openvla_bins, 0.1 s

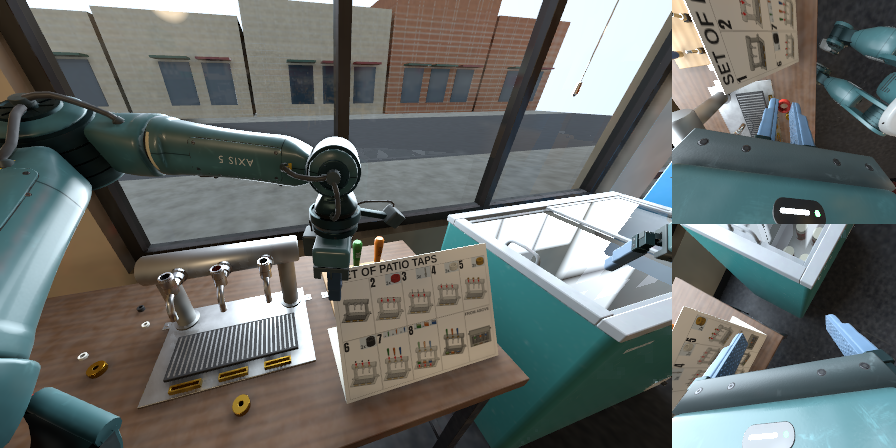R 513 83 344, 30 52 80, 82 29 -50, 110. L -1 108 382, 1 86 52, -10 51 -85, 17. Base. Head 15 30. Camera 606, 0 -86 -51

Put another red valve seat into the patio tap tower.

128 128 128 128 128 128 255 128 128 128 128 128 128 0 133 136 140 128 128
